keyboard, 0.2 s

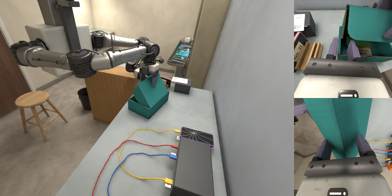R 27 365 711, 0 100 0, 83 0 -56, 72. L 39 411 828, 78 26 -57, -60 6 -80, 30. Base. Camera 1336, 3 57 82, 100 -5 0

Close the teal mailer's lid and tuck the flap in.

R> x1 L> d2 r2 w11 i12 e7 j7 z2
